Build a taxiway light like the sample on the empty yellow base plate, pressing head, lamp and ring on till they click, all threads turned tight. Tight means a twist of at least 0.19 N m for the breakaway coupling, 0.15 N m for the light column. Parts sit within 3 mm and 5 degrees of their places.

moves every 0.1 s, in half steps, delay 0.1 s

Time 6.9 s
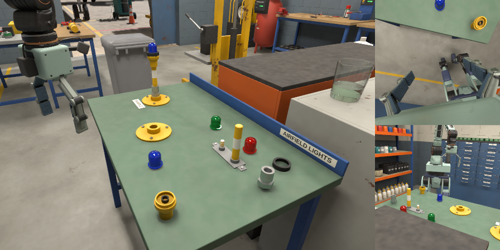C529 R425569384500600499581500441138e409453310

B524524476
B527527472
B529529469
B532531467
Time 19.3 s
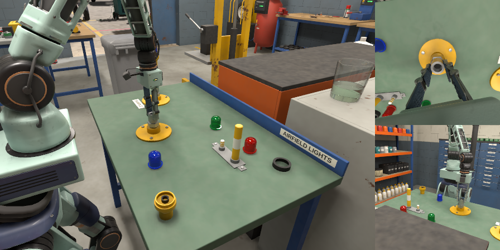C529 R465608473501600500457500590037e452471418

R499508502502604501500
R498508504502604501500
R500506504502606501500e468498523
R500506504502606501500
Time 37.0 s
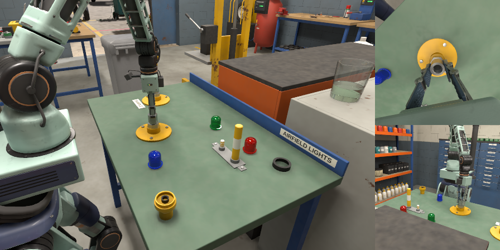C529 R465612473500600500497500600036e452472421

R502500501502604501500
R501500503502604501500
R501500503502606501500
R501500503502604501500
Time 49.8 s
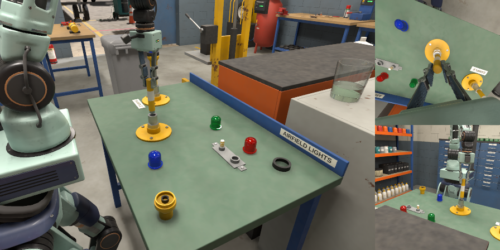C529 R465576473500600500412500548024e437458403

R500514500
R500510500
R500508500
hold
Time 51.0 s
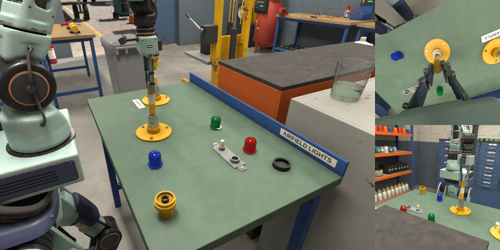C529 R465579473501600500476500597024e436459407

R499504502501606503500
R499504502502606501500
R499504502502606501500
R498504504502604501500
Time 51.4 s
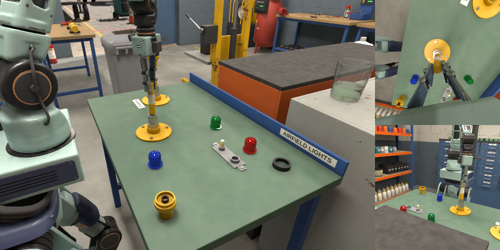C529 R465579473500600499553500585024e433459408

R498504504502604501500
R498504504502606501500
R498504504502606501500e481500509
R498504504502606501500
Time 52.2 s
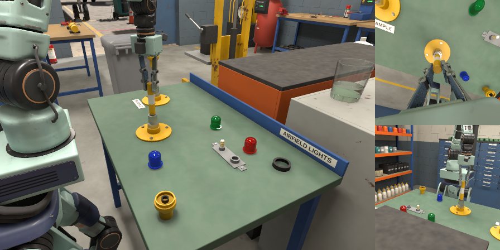C529 R465579473500600499584499446024e427459412

R498504504502606501500
R499504502504606502500
R499504502504606502500
R498504504502604501500
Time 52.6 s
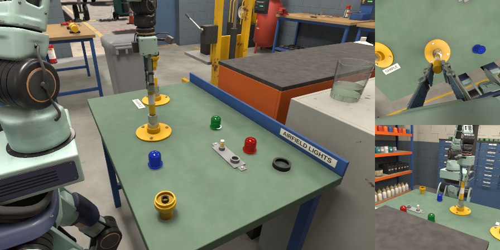C529 R465579473500600499520499402024e425459413

R498504504502604501500
R499504502504604502500e482502512
R499504502504606502500
R499504502502606501500
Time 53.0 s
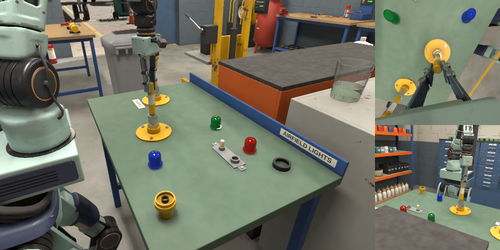C529 R465579473500600499445499417024e422460415

R499504502502606501500
R499504502500606500500
R499504502500604500500
R497504501500606500500
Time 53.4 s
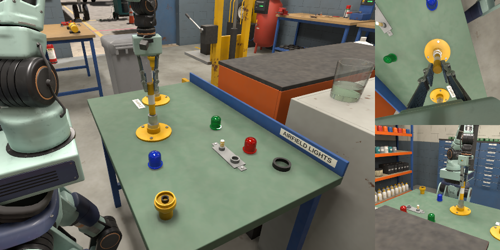C529 R465579473500600500400500491024e417460418

R497504501502602501500
R497504501502586501500
R497504501499564502500
R497504501499536502500
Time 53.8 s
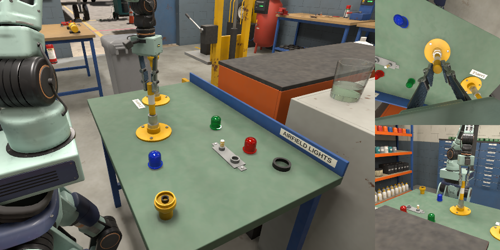C529 R465579473500600500412500548024e414461419

hold
hold
R497506501499500502512
hold
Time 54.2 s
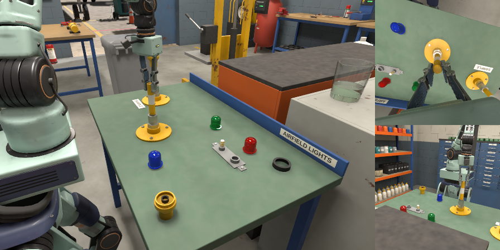C529 R465579473500600500417500556024e414461420

hold
R500498500
R500498500502496501500
R500500500501470498500
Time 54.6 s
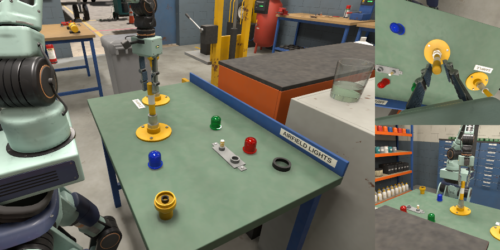C529 R465580473500600500417500556036e414462421

R501500498501440498500
R500500500500414500500
R502500501500400500500
R502500501500392500500
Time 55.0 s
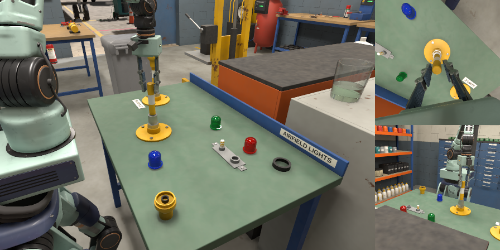C529 R465580473500600500400500508036e416461419

R500500500500392500500
R500500500501390498500
R500500500501392498500
R500500500498392499500
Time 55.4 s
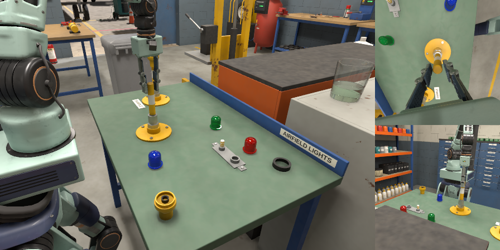C529 R465580473500600500427500432036e421460416

R500500500498390499500
R500500500500392500500
R501498498501392498500e508498492
R501500498501392498500
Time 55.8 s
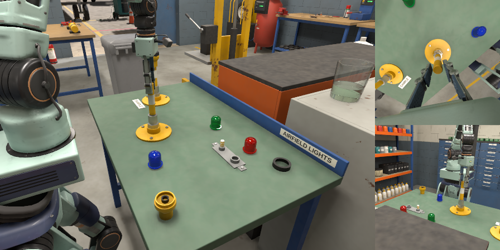C529 R465580473500600500501500400036e424459414

R500500500498392499500
R502500501498392499500
R500500500500392500500
R498500499500390500500
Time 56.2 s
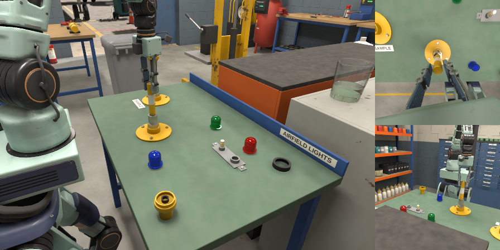C529 R465580473500600500574500433036e426459413

R500500500500390500500
R500500500500392500500
R500500500499392497500
R500500500499392497500
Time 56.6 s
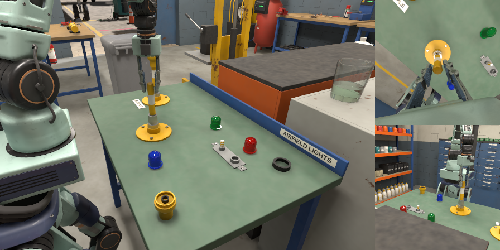C529 R465580473500600500600500510036e430459411

R500500500500390500500
R500500500500392500500
R500500500500392500500
R500502500498392499500
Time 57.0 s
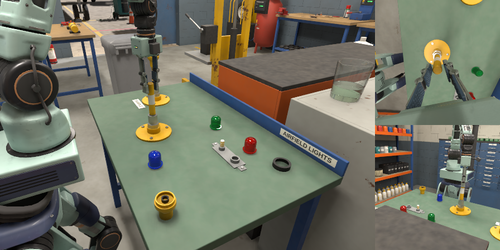C529 R465580473500600500560500580036e433459409

R502502501499392497500
R500500500500392500500
R498500499500390500500e510500493
R500500500500390500500
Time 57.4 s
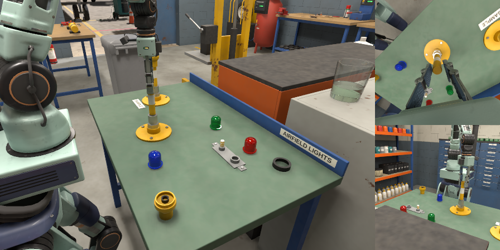C529 R465580473500600500481500598036e436459407

R500500500500396500500
R503500499500410500500
R501500498501432498500
R500500500501456498500
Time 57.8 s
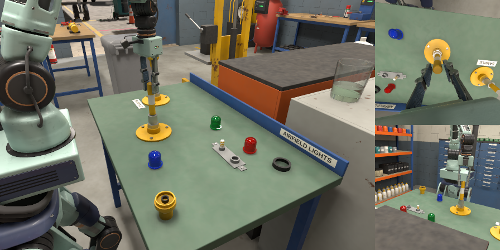C529 R465580473500600500421500561036e439460406

R500500500500478500500
R500500500500490500500
hold
hold
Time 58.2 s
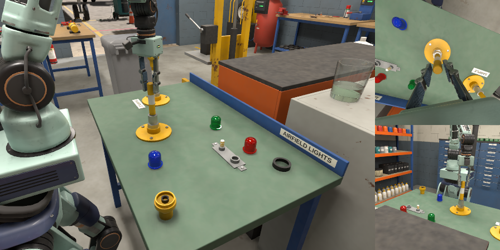C529 R465580473500600500412500547036e440460405

R499500502500502500464
hold
R500500500
hold
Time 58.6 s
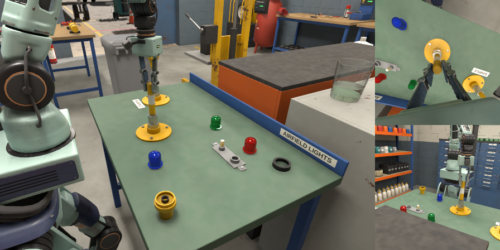C529 R465580473500600500412500548025e440460405

hold
hold
hold
hold
R500500500499524502500
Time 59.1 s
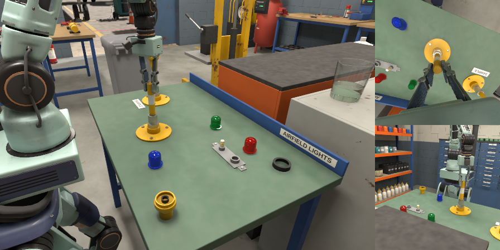C529 R465580473500600500412500548024e440460405

R500500500499550502500
R500500500500576500500
R500500500502596501500
R500500500502602501500
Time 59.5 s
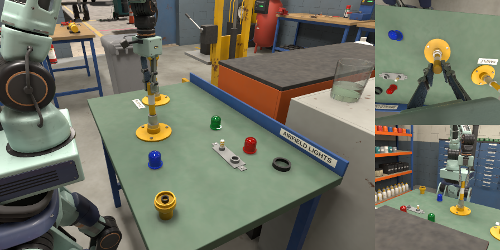C529 R465580473500600500434500575024e438460406

R499500502502602501500
R499500502502606501500
R499500502502604501500
R499500502504604502500
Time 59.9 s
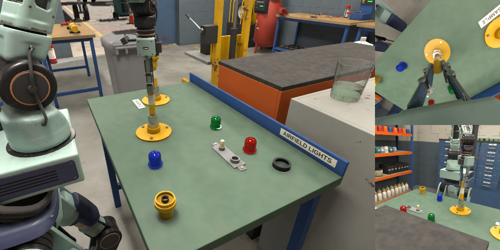C529 R465580473500600499506501600024e435459408

R499500502504604502500
R499500502502604501500e481498509
R499500502502604501500
R499500502502604501500
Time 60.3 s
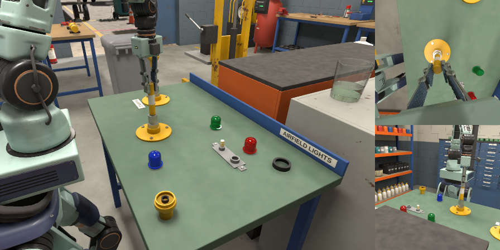C529 R465580473500600499575501566024e432459410

R499500502502604501500
R498500504502604501500
R498500504502604501500
R501500503502604501500
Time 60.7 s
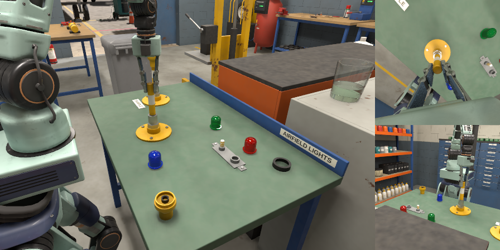C529 R465580473500600500600500492024e429459411

R501500503502604501500
R501500503502604501500
R501500503502604501500
R501500503502604501500
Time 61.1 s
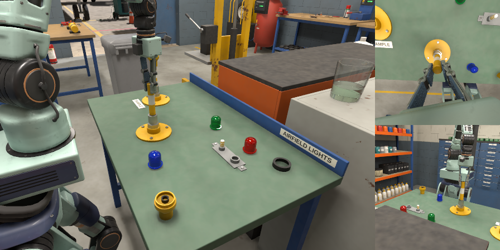C529 R465580473500600499564499423024e427459413

R501500503502604501500
R501500503502604501500e481502509
R501500503502604501500
R501500503503606499500
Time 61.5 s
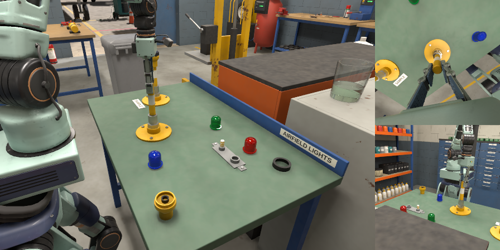C529 R465580473500600499491499400024e423460415

R500500500503604499500
R500500500503602499500
R500500500502604501500
R500500500502604501500
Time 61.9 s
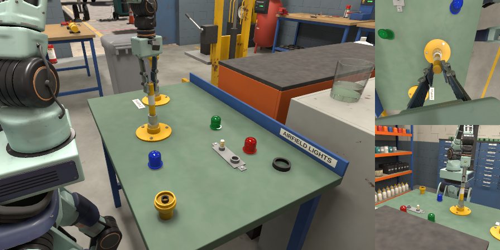C529 R465580473500600499422499438024e420460417

R500500500502604501500
R500500500500604500500
R498500499500602500500e476506515
R497500501500584500500
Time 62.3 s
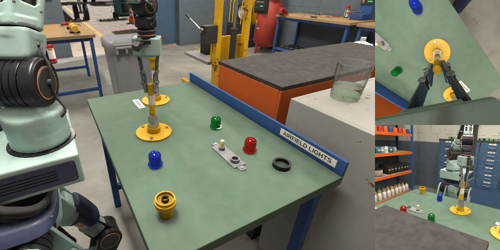C529 R465580473500600500401500512024e417461419

R497500501500562500500
R497500501499534502500
hold
R497500501
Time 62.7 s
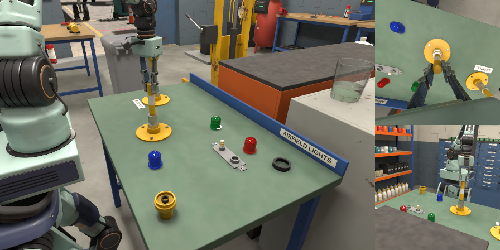C529 R465580473500600500418500557024e413462421

hold
R497500501500498500512
hold
hold
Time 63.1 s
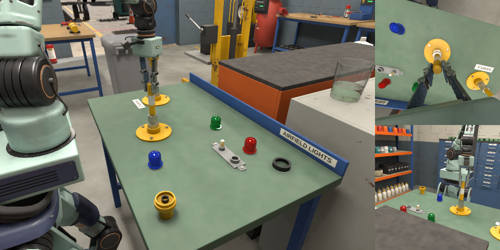C529 R465580473500600500418500557029e413462421

hold
R501500498500494500500
R501500498500468500500
R502500501500440500500
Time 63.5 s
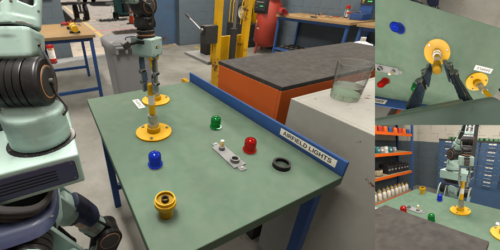C529 R465580473500600500415500552036e413462421

R502500501500416500500
R500500500500398500500
R501500498500392500500
R500500500500392500500
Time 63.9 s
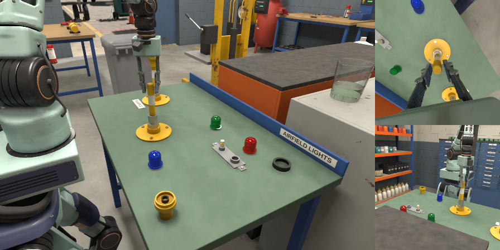C529 R465580473500600500401500488036e417461419

R500500500501392498500
R500500500501390498500
R501500498498390499500
R502498501498392499500
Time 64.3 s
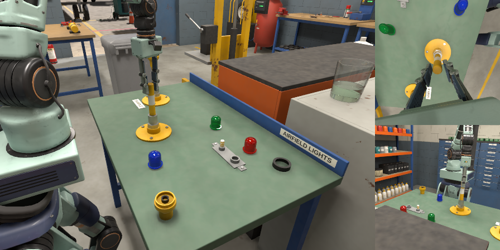C529 R465580473500600500443500418036e421460416

R500498500500392500500
R500500500500392500500
R500502500500392500500
R500500500501392498500
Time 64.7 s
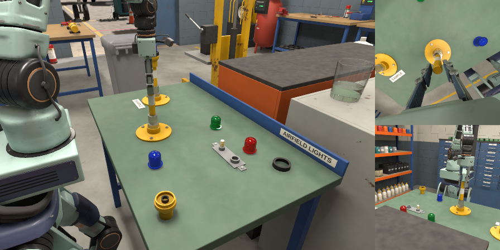C529 R465580473500600500522500402036e425459414

R500500500501392498500
R500500500498392499500
R500500500498392499500
R500500500500390500500
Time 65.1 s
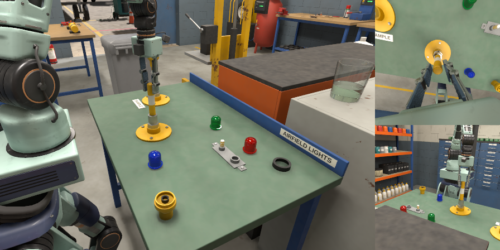C529 R465580473500600500591500459036e429459411

R500500500500392500500
R500500500498392499500e508500497
R500500500499390497500
R500500500501390498500
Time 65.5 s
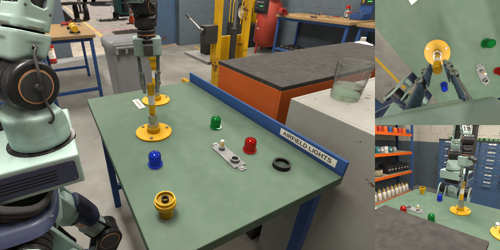C529 R465580473500600500595500530036e431459410

R501500498500392500500
R500500500498392499500
R500500500498392499500
R500500500500390500500
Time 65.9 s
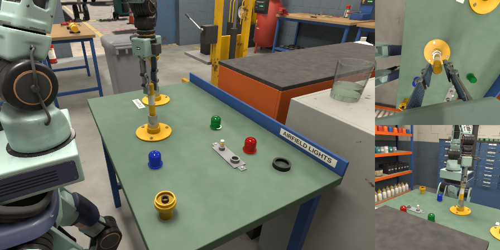C529 R465580473500600500533500594036e434459408

R500500500500390500500
R500500500500392500500
R500500500500392500500
R502500501501394498500
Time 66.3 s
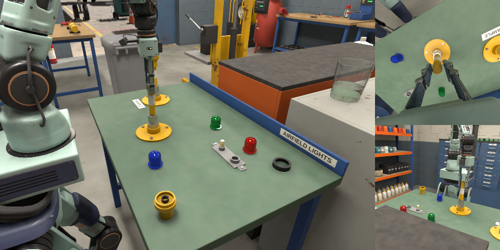C529 R465580473499600500452500588036e438460406

R500500500501410498500
R500500500500432500500e505502498
R501500498498456499500
R500500500500478500500
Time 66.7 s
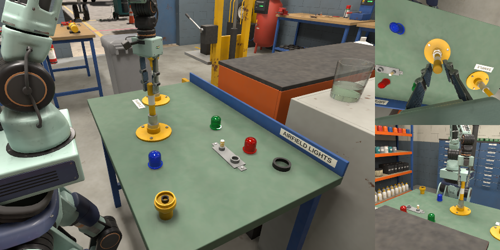C529 R465580473500600500415500553036e440460405

R500500500500492500500
hold
hold
R498500499500500500464
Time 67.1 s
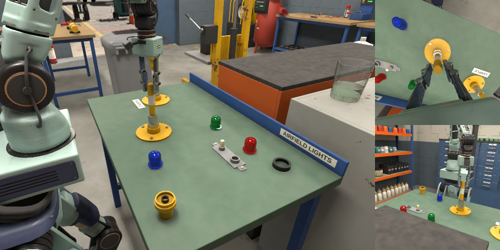C529 R465580473500600500412500547036e440460405

hold
R500500500
hold
hold
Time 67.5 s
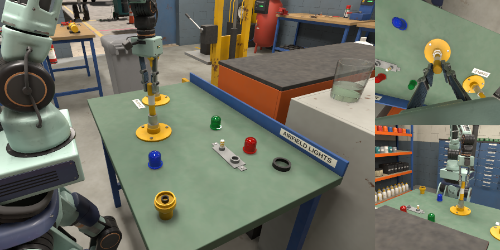C529 R465580473500600500412500547025e440460405

hold
hold
hold
R500500500500526500500
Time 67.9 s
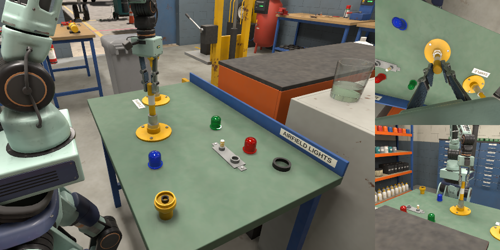C529 R465580473500600500412500547024e440460405

R500502500500554500500
R500502500502578501500
R502502501502596501500
R502500501502606501500
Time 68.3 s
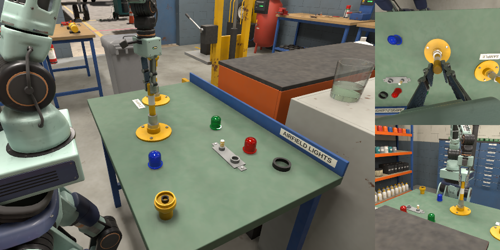C529 R465580473500600500442500582024e438460406

R500500500502606501500
R499500502502606501500
R501500503502608501500
R501500503502608501500
